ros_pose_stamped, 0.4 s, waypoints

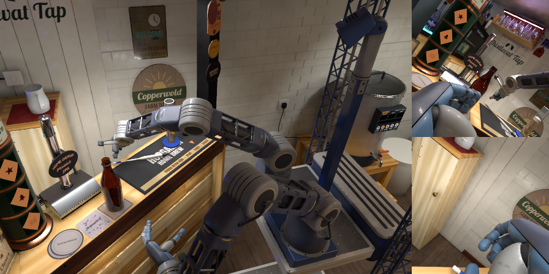R 793 -432 59, 26 0 -97, 2 -100 0, 13, tips 14 22 90, 14 57 91, 5 37 63, -9 34 55. L 659 93 180, -50 -87 0, -87 50 0, 81, tips 13 11 103, 18 -89 104, 3 -90 105, -11 -90 102. Camera 720 682 949, -23 -77 -60, -96 27 2
right_pose: {position: {x: 0.7926, y: -0.4319, z: 0.0594}, orientation: {x: -0.991, y: -0.010, z: -0.131, w: 0.001}}
right_gripper: {position: 0.0127}
right_thumb: {thumb_x: 0.0141, thumb_y: 0.0216, thumb_z: 0.0902}
right_index: {index_x: 0.0145, index_y: 0.0574, index_z: 0.0912}
right_middle: {middle_x: 0.0052, middle_y: 0.0366, middle_z: 0.0627}
right_ring: {ring_x: -0.0086, ring_y: 0.0338, ring_z: 0.0553}
left_pose: {position: {x: 0.6595, y: 0.0929, z: 0.1803}, orientation: {x: 0.356, y: -0.611, z: 0.353, w: 0.612}}
left_gripper: {position: 0.0806}
left_thumb: {thumb_x: 0.0129, thumb_y: 0.0109, thumb_z: 0.1029}
left_index: {index_x: 0.0178, index_y: -0.0892, index_z: 0.1039}
left_middle: {middle_x: 0.0030, middle_y: -0.0901, middle_z: 0.1048}
left_ring: {ring_x: -0.0111, ring_y: -0.0898, ring_z: 0.1018}

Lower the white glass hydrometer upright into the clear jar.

right_pose: {position: {x: 0.7929, y: -0.4333, z: 0.0325}, orientation: {x: -0.991, y: -0.010, z: -0.132, w: 0.001}}
right_gripper: {position: 0.0129}
right_thumb: {thumb_x: 0.0148, thumb_y: 0.0221, thumb_z: 0.0904}
right_index: {index_x: 0.0148, index_y: 0.0574, index_z: 0.0917}
right_middle: {middle_x: 0.0050, middle_y: 0.0369, middle_z: 0.0631}
right_ring: {ring_x: -0.0086, ring_y: 0.0338, ring_z: 0.0552}
left_pose: {position: {x: 0.6594, y: 0.0928, z: 0.1804}, orientation: {x: 0.359, y: -0.610, z: 0.359, w: 0.608}}
left_thumb: {thumb_x: 0.0130, thumb_y: 0.0110, thumb_z: 0.1029}
left_index: {index_x: 0.0178, index_y: -0.0897, index_z: 0.1037}
left_middle: {middle_x: 0.0031, middle_y: -0.0903, middle_z: 0.1047}
left_ring: {ring_x: -0.0110, ring_y: -0.0898, ring_z: 0.1018}
